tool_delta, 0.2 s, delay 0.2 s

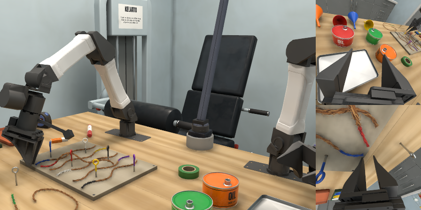R -375 378 883, -29 94 -19, 4 -18 -98, 24. L 304 288 652, -90 30 -31, -36 -15 92, 75. Camera 1208, 0 22 98, 100 -1 0

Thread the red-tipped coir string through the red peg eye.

R497501495500500500510
